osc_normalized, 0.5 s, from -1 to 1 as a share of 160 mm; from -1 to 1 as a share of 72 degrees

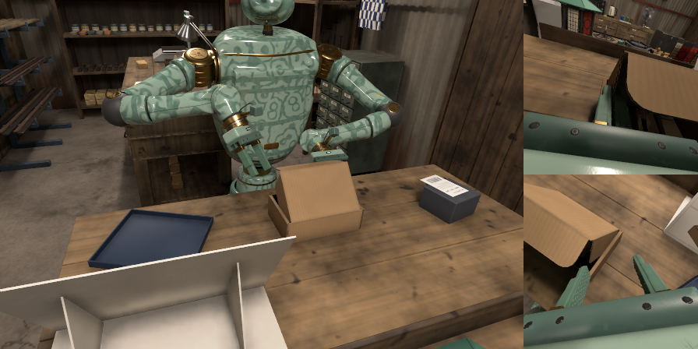R 477 -167 175, 56 31 -77, 66 -73 19, 66. L 504 85 110, 98 -3 -19, -3 -100 2, 2. Base. Camera 1201 -440 583, -82 31 -48, 35 94 2

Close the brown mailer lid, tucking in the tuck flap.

[0.067, 0.376, 0.148, -0.222, 0.332, 0.386, -0.20, 0.000, 0.000, 0.000, 0.000, 0.000, 0.000, 0.99, 0.000, 0.000, 0.000]
